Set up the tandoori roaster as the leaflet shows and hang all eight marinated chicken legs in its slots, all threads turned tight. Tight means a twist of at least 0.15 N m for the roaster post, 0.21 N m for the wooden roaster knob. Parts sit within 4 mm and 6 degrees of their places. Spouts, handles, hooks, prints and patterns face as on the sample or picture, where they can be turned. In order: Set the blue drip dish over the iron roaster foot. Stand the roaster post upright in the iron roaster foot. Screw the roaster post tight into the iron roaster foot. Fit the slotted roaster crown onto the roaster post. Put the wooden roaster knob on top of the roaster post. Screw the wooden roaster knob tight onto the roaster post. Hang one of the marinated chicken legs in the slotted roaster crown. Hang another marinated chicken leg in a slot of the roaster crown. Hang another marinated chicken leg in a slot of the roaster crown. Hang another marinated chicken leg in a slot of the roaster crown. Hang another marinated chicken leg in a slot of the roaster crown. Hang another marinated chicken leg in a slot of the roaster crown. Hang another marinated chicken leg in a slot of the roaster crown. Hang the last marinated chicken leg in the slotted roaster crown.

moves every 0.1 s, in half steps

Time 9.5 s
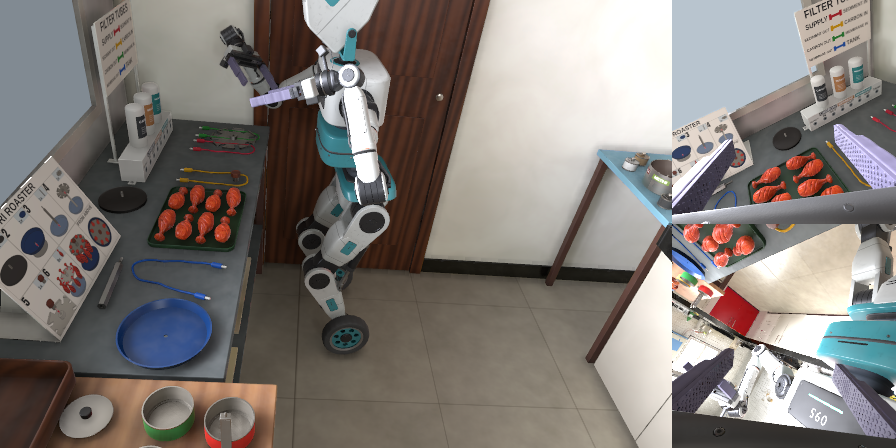C535 R451670687552539424569533565128e456705756 L463643594409538516525519595128e544680547

hold
B500500502
B500500508
B500500515
B500500523
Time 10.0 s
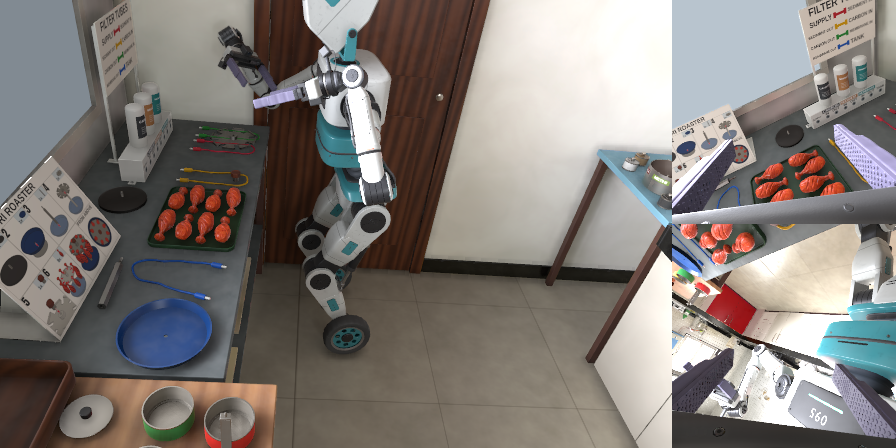C535 R451670684555539426567533567128e454705754 L465643592409538513522519596128e548680547

L501500498 B500500531
B500500538
R501500498 B500500545
B500500551
B500500557
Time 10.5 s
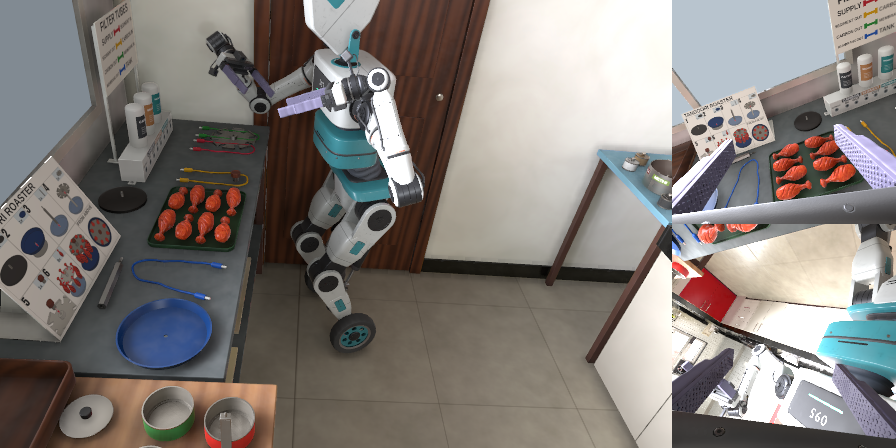C535 R452670671565539435556533576128e444705740 L480643582408538500508519598128e568680550

B500500562
L503500499 B500500567
B500500571
R501500498 B500500575
B500500578
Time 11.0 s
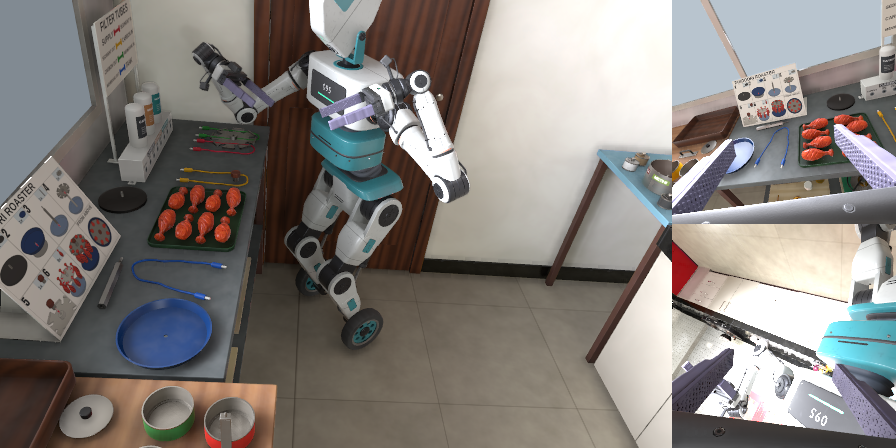C535 R460670646581539457532533589128e433705713 L512643569412538473479519596128e602680562

B500500580
B500500581
B500500581
R500500500500500500500 B500500581
B500500581
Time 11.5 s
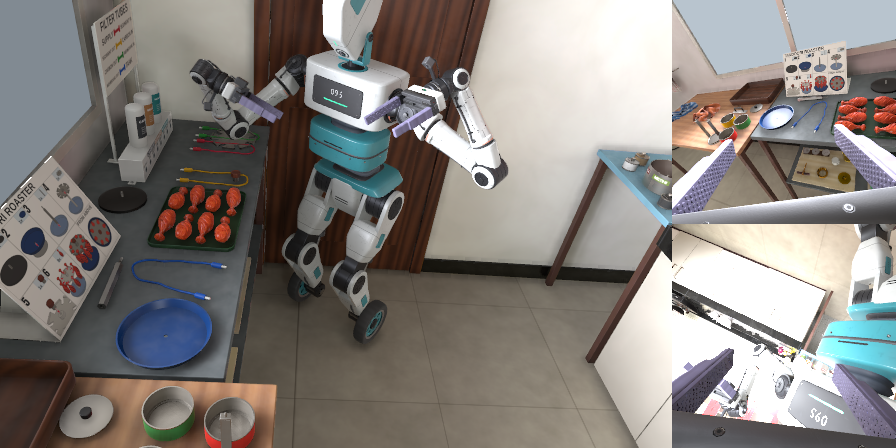C535 R475670623591539484502532595128e429705678 L549643566424538447450519585128e636680587

B500500579
B500500577
B500500574
B500500570
B500500566
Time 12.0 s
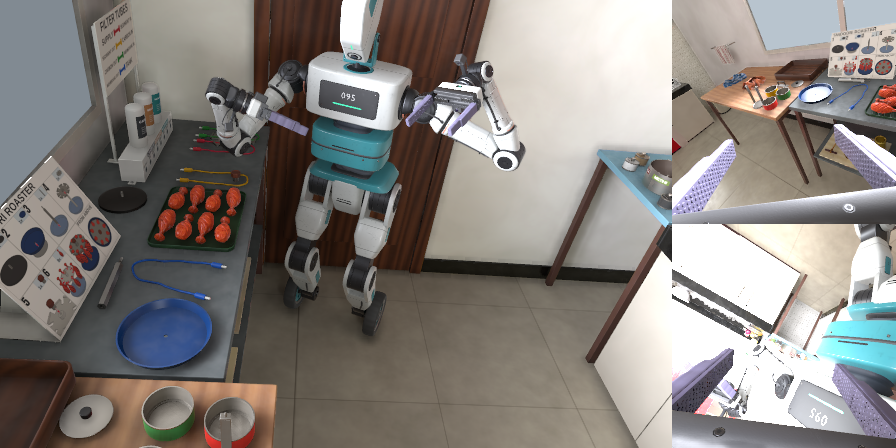C535 R493670608592539509478532592128e435705646 L579643572441538429430519569128e660680620

B500500561
L498500499 B500500555
R498500499 B500500549
B500500543
R497500501 B500500536
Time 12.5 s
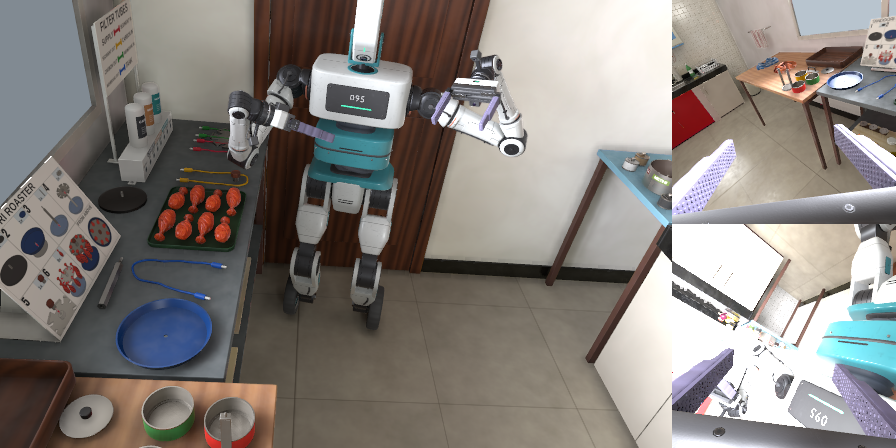C535 R510670600588539528458532585128e445704626 L602643583458538418417519552128e671680646

B500500529
L498500499 B500500521
B500500514
L498500499
B505500501
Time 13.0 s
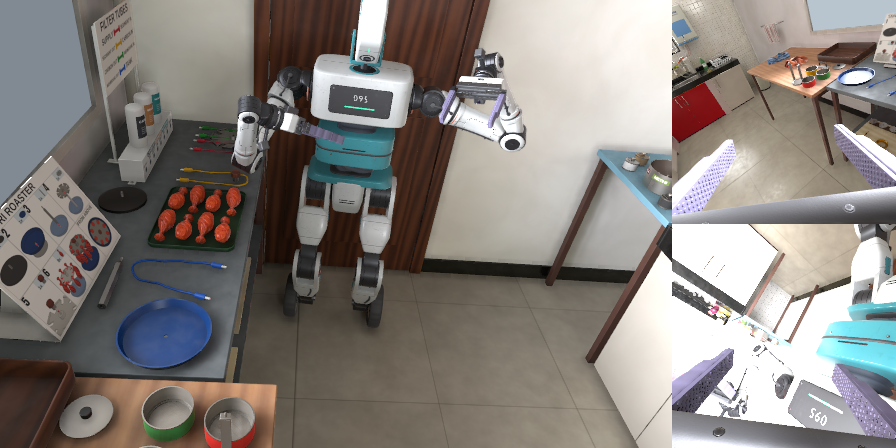C535 R515670598586539533453532582128e449705619 L608643587462538416414519547128e673680655

B516500500
B529500501
B541500501
B550500500
B557500500
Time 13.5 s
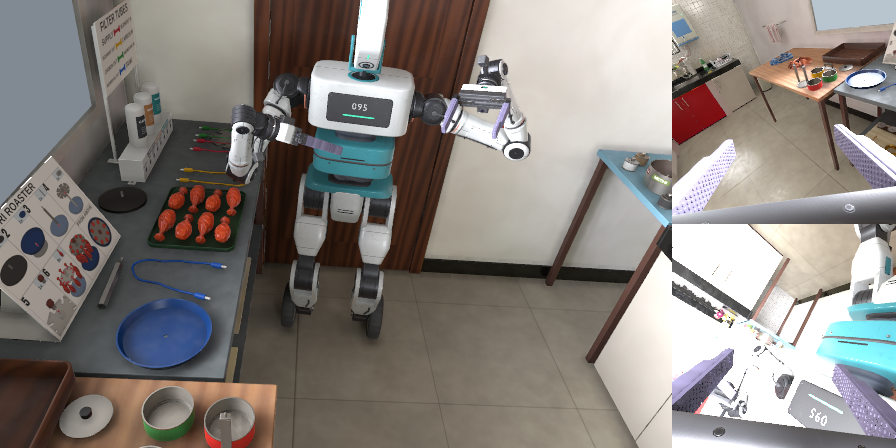C535 R514670581586539533454533582128e448705602 L607643570463538415414519547128e672680638

B561500501
B562500501
B560500501
B555500500
B547500500
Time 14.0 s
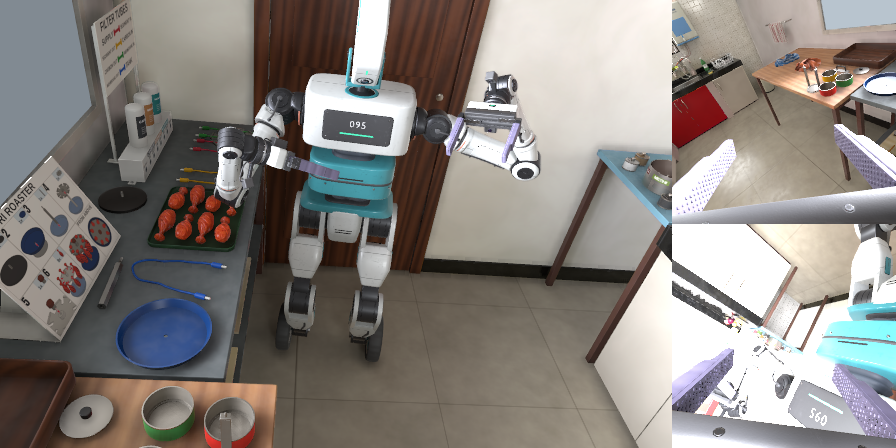C535 R512670547586539534453532582128e445705568 L604643537463538416414519547128e669680605

B538500501
B527500501
B514500500
B503500495
B499500481
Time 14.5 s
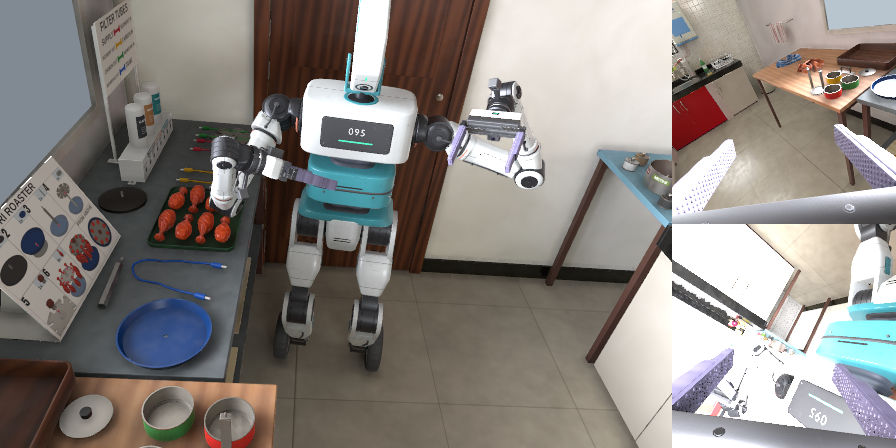C535 R510670535586539533453532582128e444705556 L603643524462538416414519547128e668680592

L499498502 B499500463
R497500498500502500500 B500500450
R496500499 L497500498 B500500445
B500500449
B501500461
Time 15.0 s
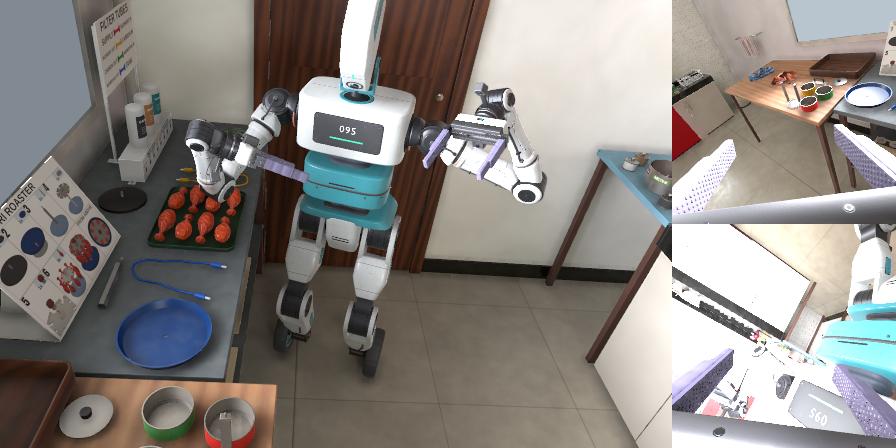C535 R494670542591539515471533590128e434705574 L583643513447538424424519563128e662679570

B501500479
R503500499
R504500501 L503500502
hold
hold
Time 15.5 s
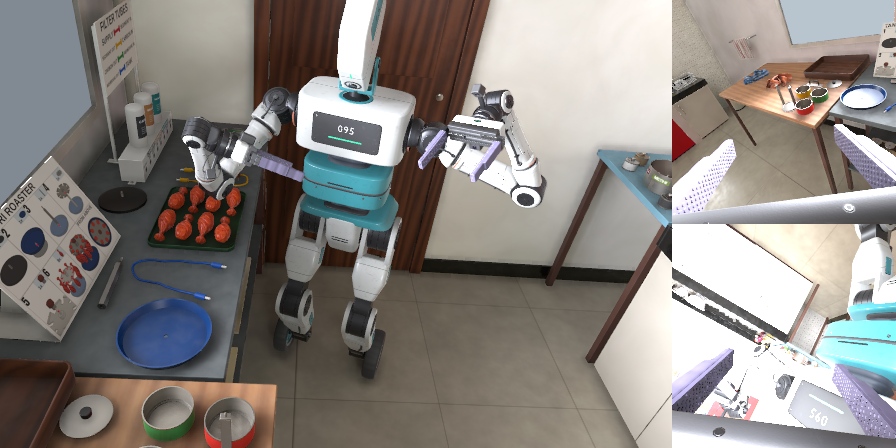C535 R493670543591539514473533590128e433705577 L581643512445538425426519564128e660680565

R498500499
hold
hold
R495506494501502503460
R488514489499506504460e478494514
R477524480499510509460e462488525
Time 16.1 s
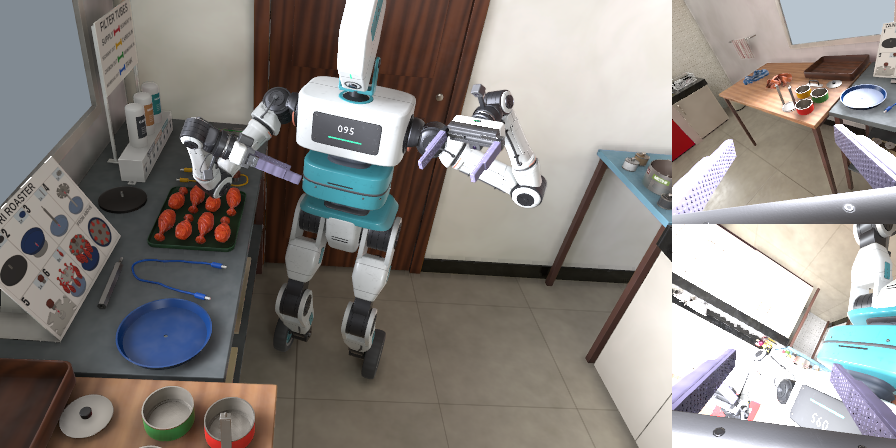C535 R492671541591541512474532591122e431704578 L581643512445538425426519564128e660680565

R465534469498516513460e451482532
R454546457498522518460e439474543
R447554450498526521460e432464553
R441558445497528522460e434456554
R439560444496528524500e449462547
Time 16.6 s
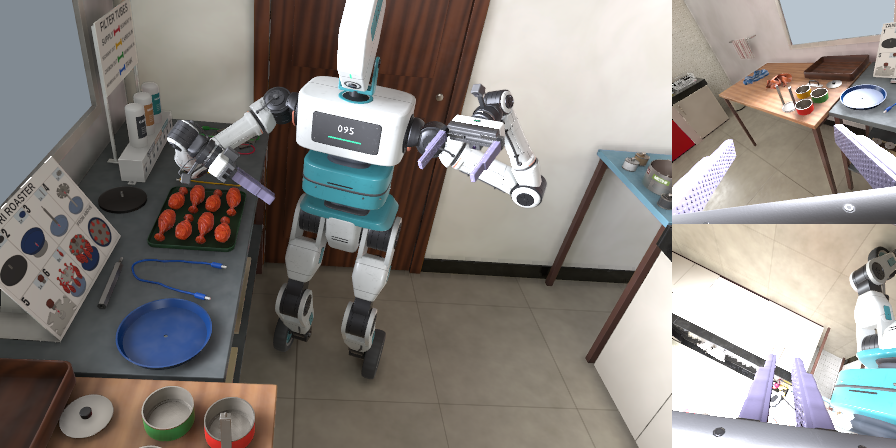C535 R479684529583555493487531594021e414696590 L581643512445538425426519564128e659680565

R437562443496528524500e470480533
R436562445497528522500
R436562445499530523500
R436562445498530525500
R436560445498528525500
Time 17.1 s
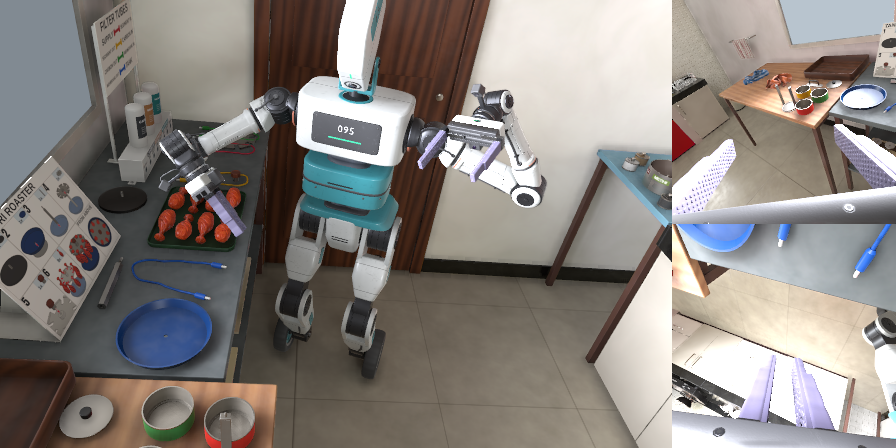C535 R460703512561573470508532594021e410693596 L581643512445538425426519564128e660680565

R435560446496528524500
R435558446496530524500
R434558448498530525500
R436556449496528524500
R440552450497526522500
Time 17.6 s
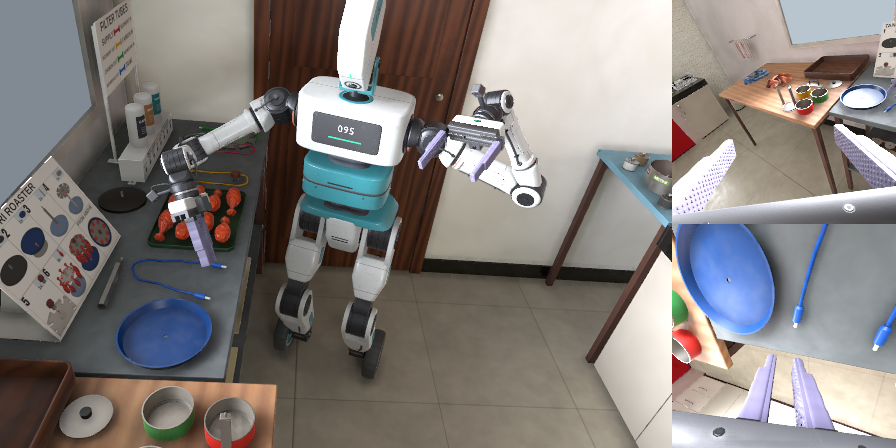C535 R443718499536582456523538590021e409693597 L581643512445538425426519564128e660680565

R447546457496524519500
R458534466497518515500
R471524478498512511500
R483514486500508507500
R492508494499504504500
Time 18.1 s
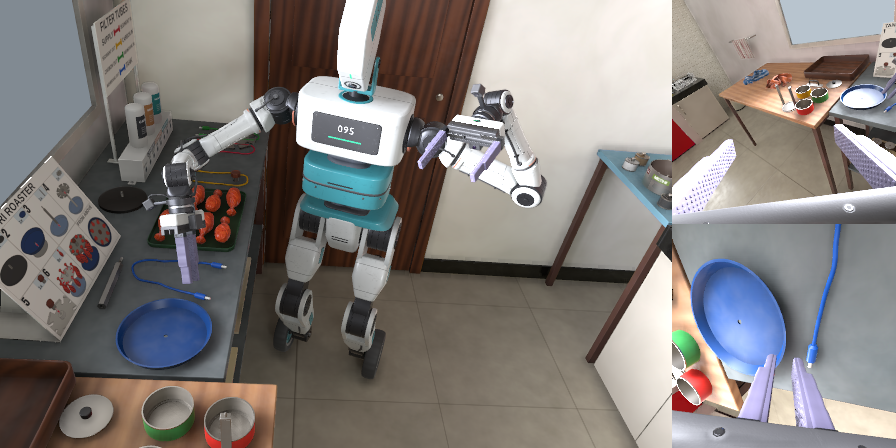C535 R433727491518585451531543585021e411694595 L581643512445538425426519564128e660680565

hold
hold
hold
R502506497
R506516492
R508528484
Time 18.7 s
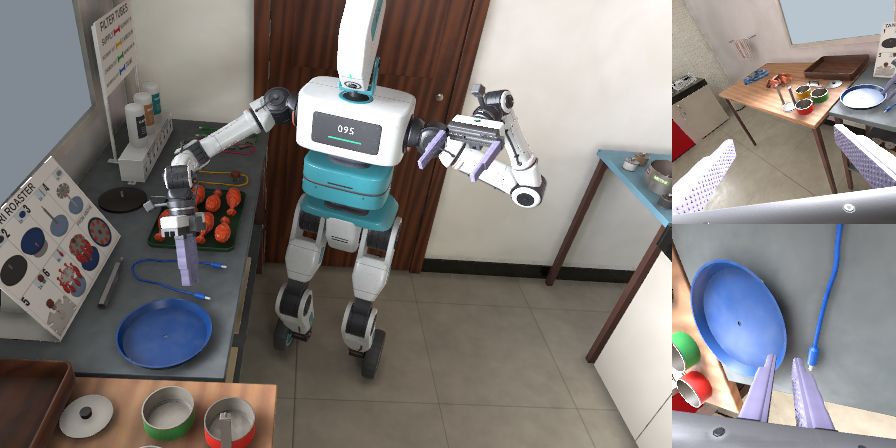C535 R433728490518585450531543585021e412695594 L581643512445538425426519564128e660680565

R510536478
R509538477
R509534480
R506526485
R505520489
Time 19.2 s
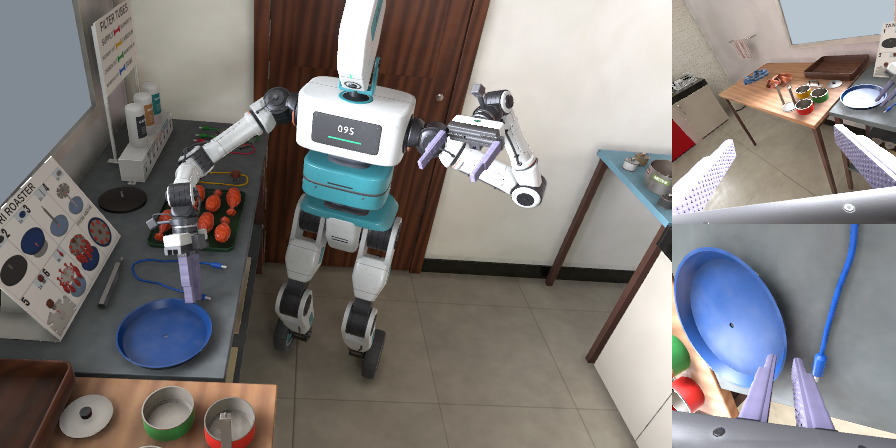C535 R435737485518585450531543585021e415698591 L581643512445538425426519564128e660680565

R503516492
R502510494
hold
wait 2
R500500500500500500479
hold
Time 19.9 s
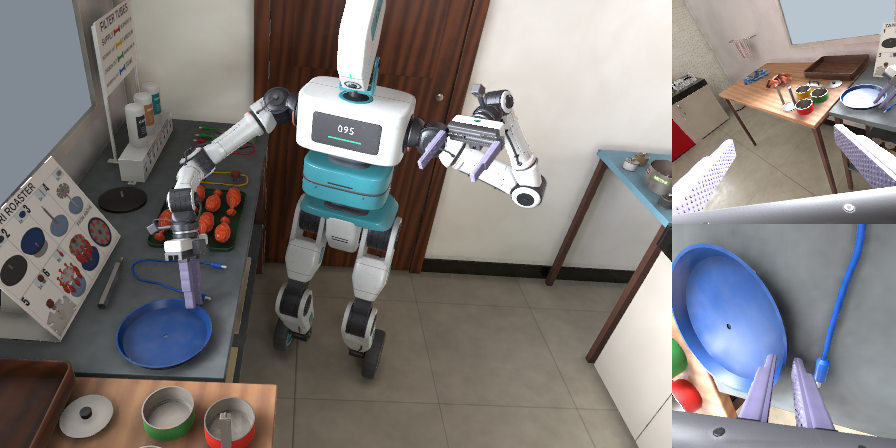C535 R436740483518585450531543585021e416698590 L581643512445538425426519564128e660680565

hold
hold
hold
hold
R500498500
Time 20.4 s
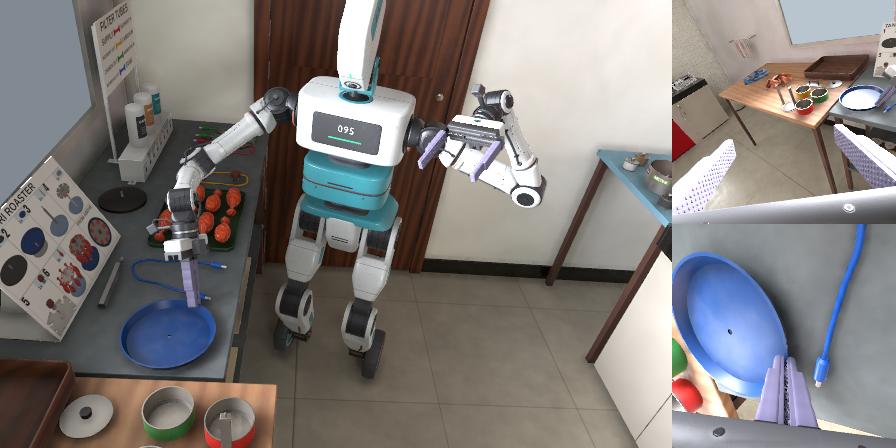C535 R436740483518585450531543585002e416698590 L581643512445538425426519564128e660680565

R500492500e504502498
R500480500e502498494
R500466500500502500500
R498450506
R498440521500506500500
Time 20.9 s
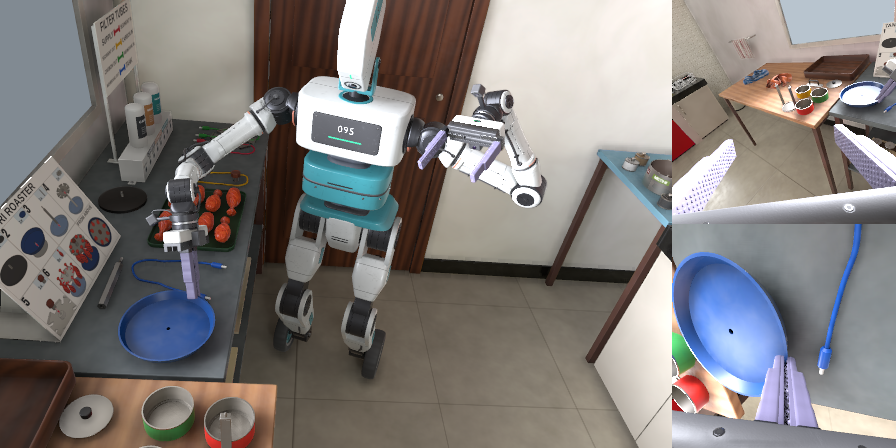C535 R436732485517586451533541585002e416696589 L581643512445538425426519564128e660680565

R500434536502510501500
R498434552506514502500
R498436567510518500500
R499436577513522499500
R500438585513524499500
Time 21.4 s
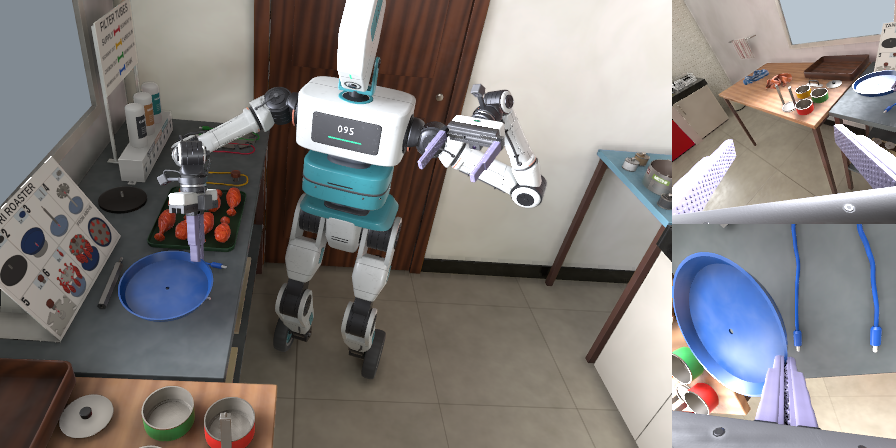C535 R436714502509590457548534581002e410690593 L581643512445538425426519564128e660680565

R500438589512524501500
R498438588513524502500e469444525
R498438588514524500500e463426533
R500438589513524499500e468420534
R500438589513524499500e474422535
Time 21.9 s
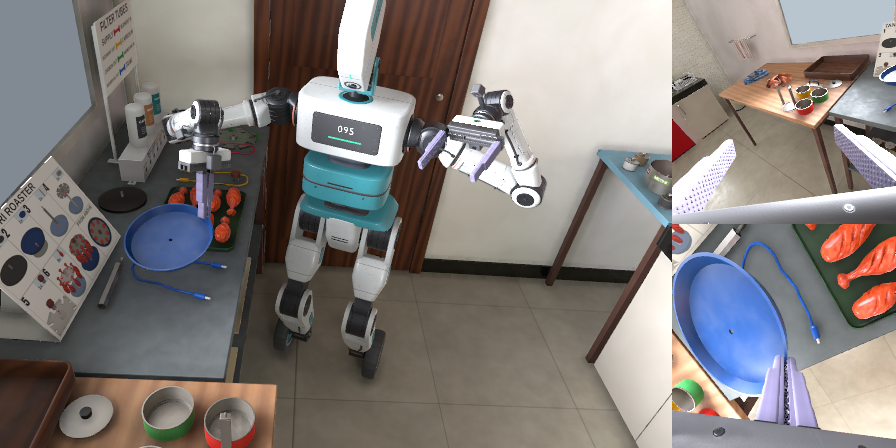C535 R435697526500595468566524571002e401674601 L581643512445538425426519564128e660680565

R500438589514526500500e479424534
R500438589514526500500e485424533
R495446586512524501500e487436540 Le500500500
R487456583509524501500e490452551
R474476577507526504500e491462564
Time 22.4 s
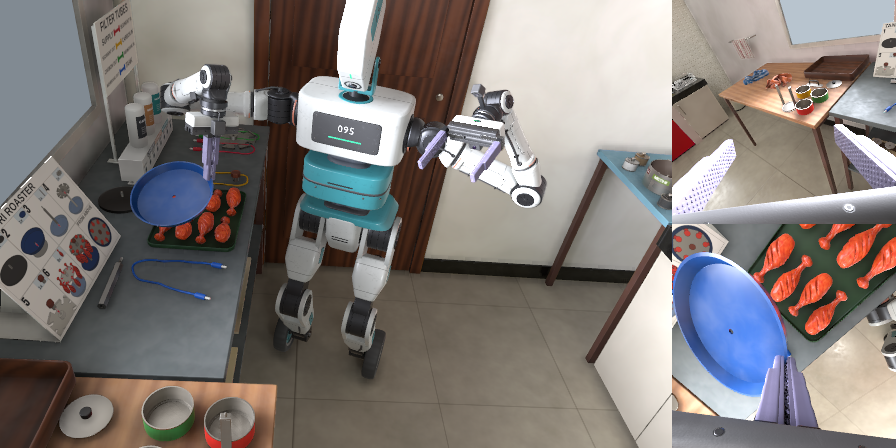C535 R433683550493598480582517555002e397657612 L581643512445538425426519564128e660680565

R461498568501526506500
R447518561497526508500
R434538554493526510500
R426550549489526512500
R423554549489526512500
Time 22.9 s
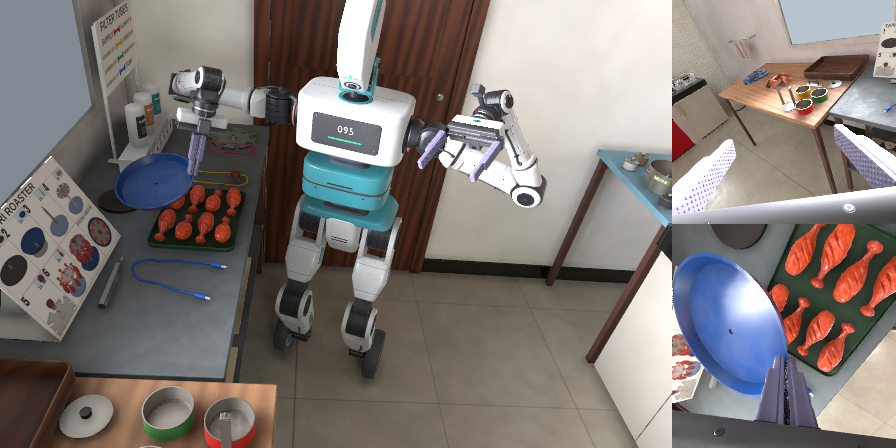C535 R419691564482596478590525535002e397657638 L581643512445538426426519564128e660679565

R423554549489526512500
R423554549488528514500
R421552548488528514500
R423552549489526512500
R423552549491526513500
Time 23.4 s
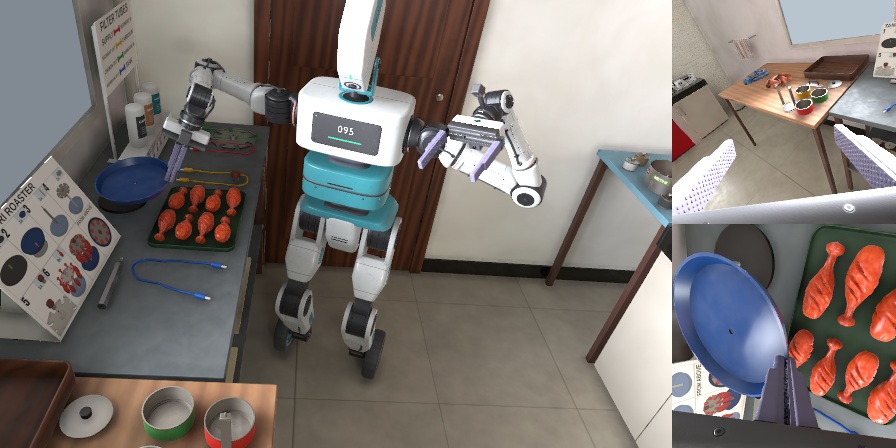C535 R395708579465590475592538505002e409656668 L581643512445538426426519564128e660680565

R423552549490528515500
R428552545489526512500
R436550541490522510500
R449546533493518510500e516500518
R463538523496514507500
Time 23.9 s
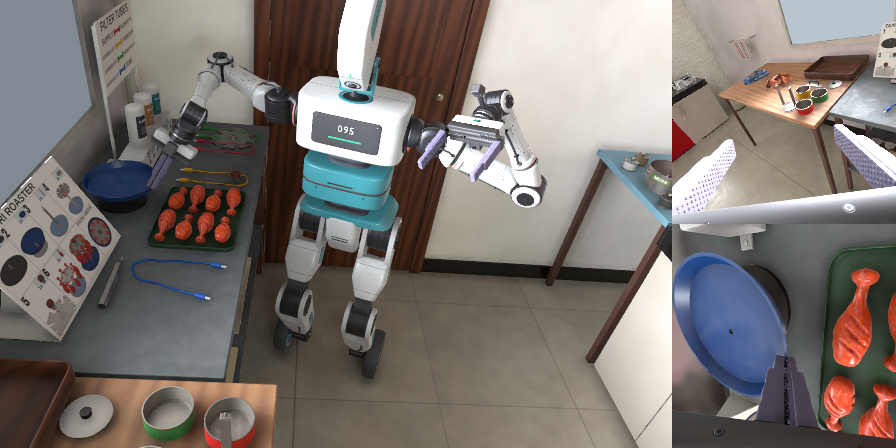C535 R378722590451584476587546483002e418653680 L581643512445538425426519564128e660680565

R477526513497508505500
R490516508499504504500
R496506502501502503500
hold
hold
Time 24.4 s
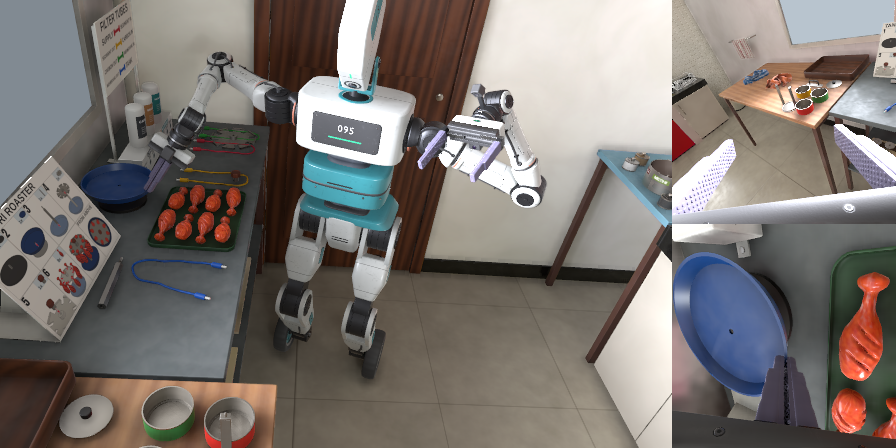C535 R376726591450583476586546480002e418653680 L581643512445538425426519564128e659680565

R500498500501500503500
hold
hold
R501502503
R501506506499500502500
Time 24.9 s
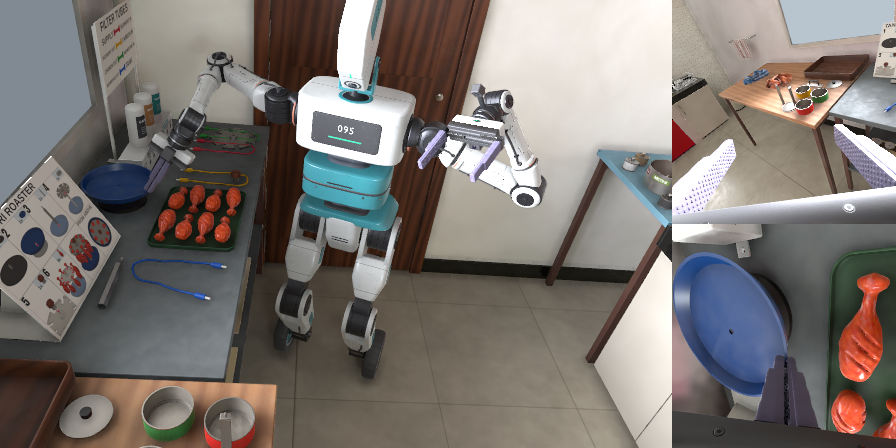C535 R376726591450583476586547480002e418653680 L581643512445538425426519564128e659680565

R502512508
R502518508497500501500
R501518506
R501516506
R499514502
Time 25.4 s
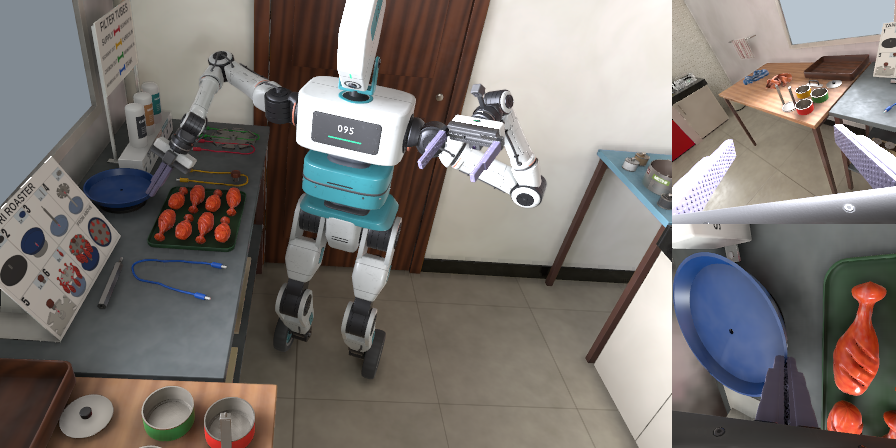C535 R376731593450583475586546479002e420653681 L581643512445538425426519564128e659680565

R500512500
R500506500
R500504500
hold
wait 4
R500496500
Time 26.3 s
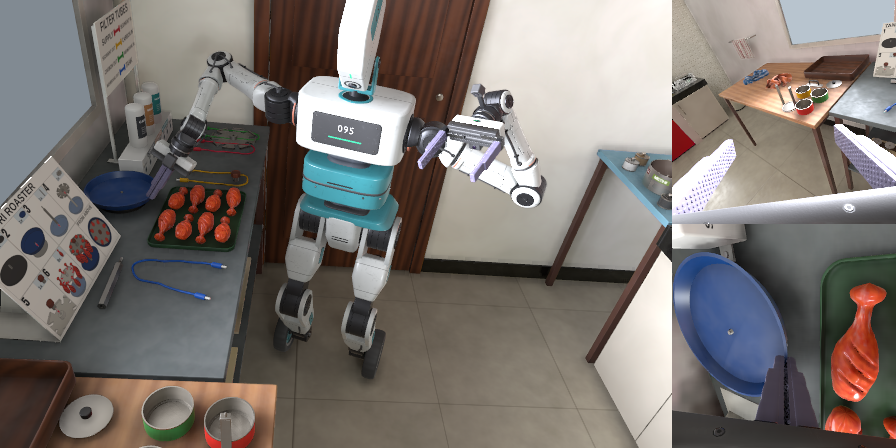C535 R376733593450583475587546479002e419653680 L581643512445538425426519564128e659680565

hold
hold
R499498502
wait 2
R500500500
R500504500
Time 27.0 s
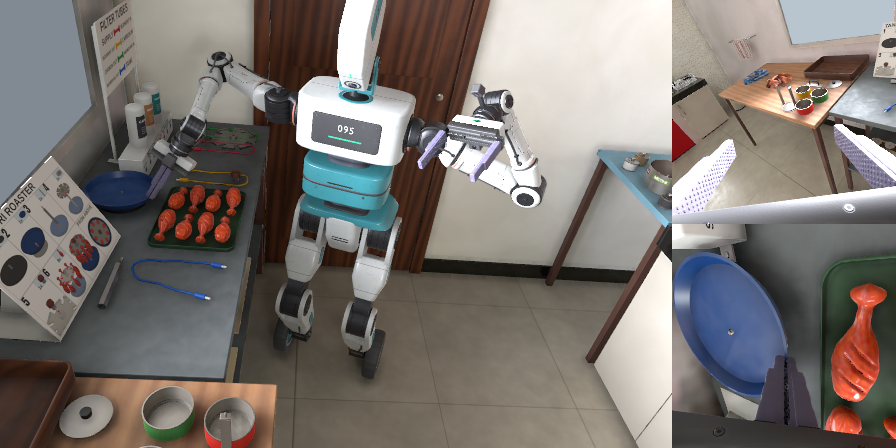C535 R376733593450583475587546479002e419653680 L581643512445538425426519564128e659680565

R500508500
R500510500
R500508500
R500506500500500500519
hold
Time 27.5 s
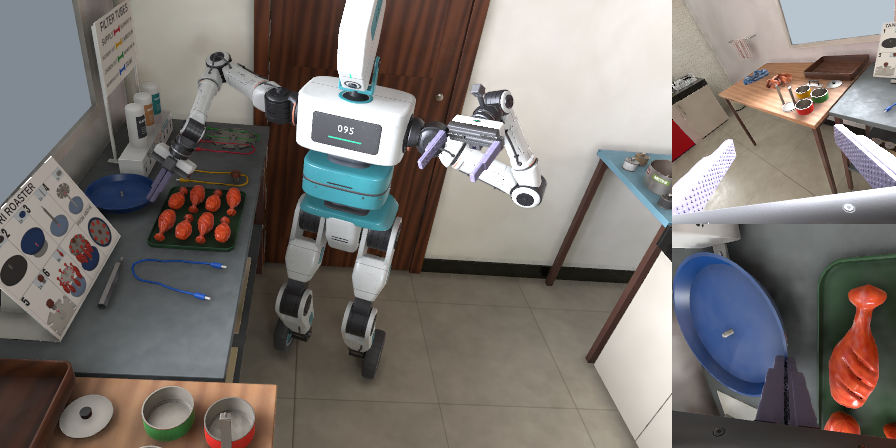C535 R376736593451583475587545479002e418653680 L581643512445538425426519564128e659680565

hold
R500500500
hold
hold
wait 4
R502502501
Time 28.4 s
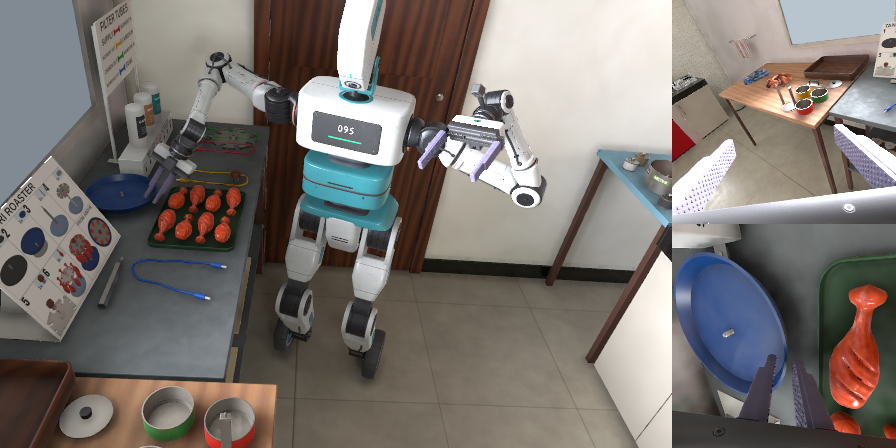C535 R376736593450583475587546479021e418653679 L581643512445538425426519564128e659680565

hold
R500500500
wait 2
R502496501
R505490503
R511482502e509502508
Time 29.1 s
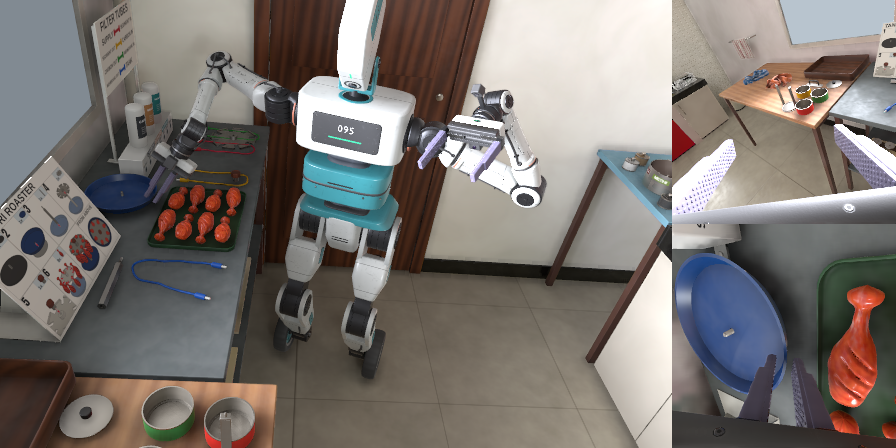C535 R376735593450583475587546479021e419653680 L581643512445538425426519564128e659680565

R512476496499498497515e509504508
R513472480496496495500
R513470463495496494500
R508472438491492492500
R502474419488490489500
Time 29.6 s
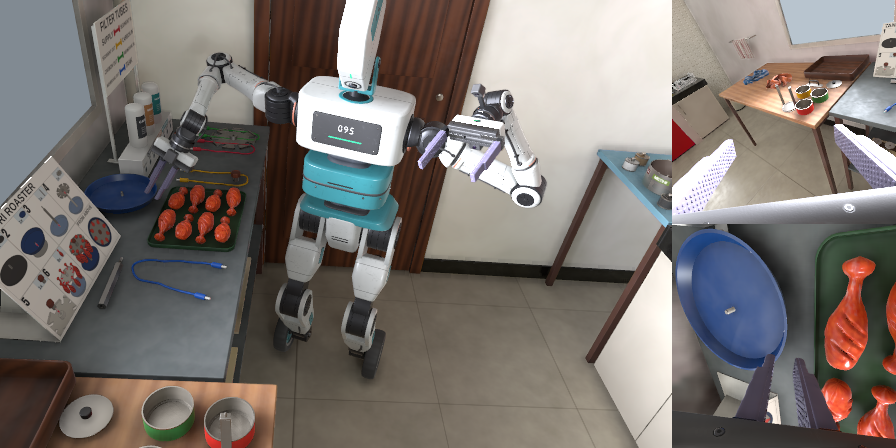C535 R380727585455584470589541481035e417654679 L581643512445538425426519564128e659680565

R498476407486488488500
R496478398485486487500
R497480394486486485500e457520439
R499482395486488485500
R498486397485488487500
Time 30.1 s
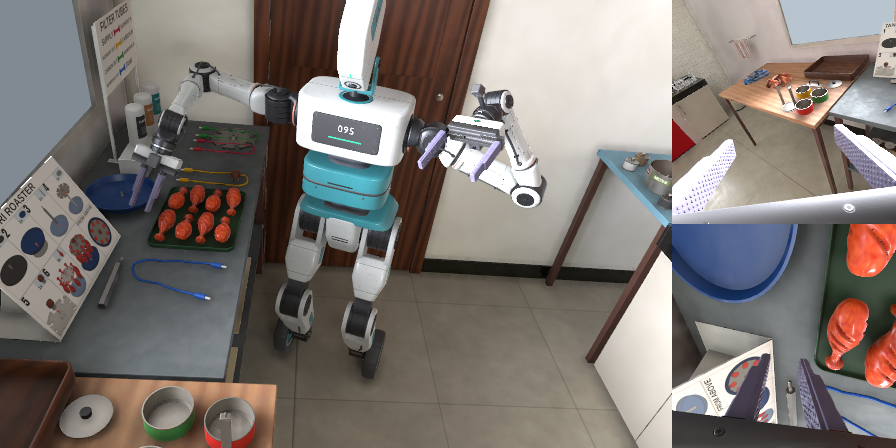C535 R379722560470584456595527487036e405658663 L581643512445538425426519564128e660680565

R496494398485488487500
R498504397485488487500
R498512397485488487500
R496518398485486487500
R495520400485486487500
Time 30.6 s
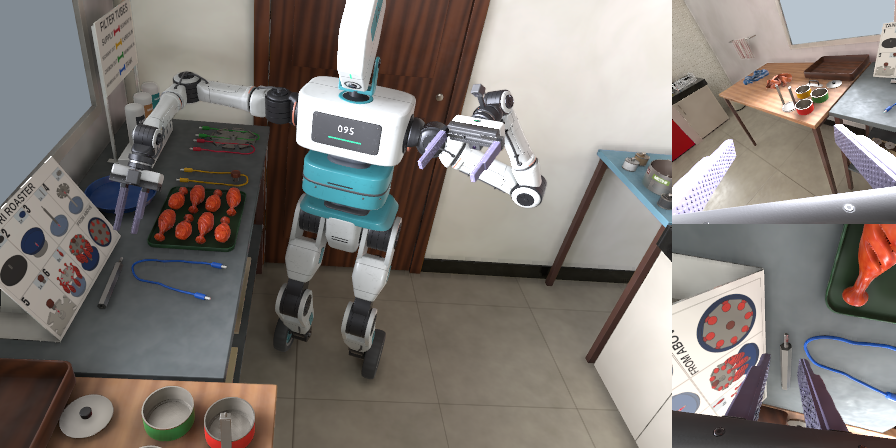C535 R378723528489579440599512497036e398661643 L581643512445538425426519564128e660680565

R497520401485488487500
R498520407486490488500
R496518420488490492500
R497514437490492493500
R498510457492496494500e501504460
